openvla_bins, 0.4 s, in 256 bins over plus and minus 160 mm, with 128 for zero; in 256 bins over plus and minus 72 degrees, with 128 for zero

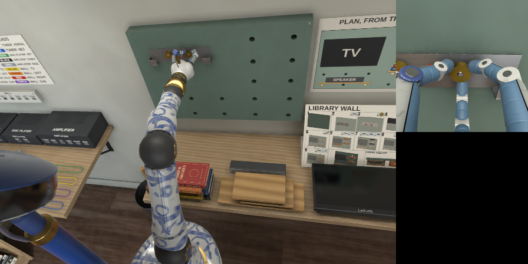R -37 -313 1160, 21 -75 63, 93 36 11, 25, tips 0 -21 147, 16 9 146, -18 11 147. Base. Camera 1186, -18 -66 -73

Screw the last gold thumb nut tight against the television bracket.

128 128 129 136 100 151 15 128 131 126 123 126 126 132 126 126 128 128 128
